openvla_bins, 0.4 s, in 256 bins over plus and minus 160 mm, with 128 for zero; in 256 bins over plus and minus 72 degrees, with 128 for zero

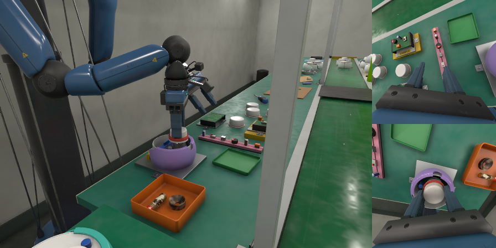R -22 16 691, 2 93 36, -13 36 -92, 49. L 81 -65 867, 60 80 9, -72 58 -38, 46. Base. Camera 383, -2 -93 -36

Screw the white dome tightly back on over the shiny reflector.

128 130 128 128 128 128 111 128 127 128 129 127 128 126 128 128 128
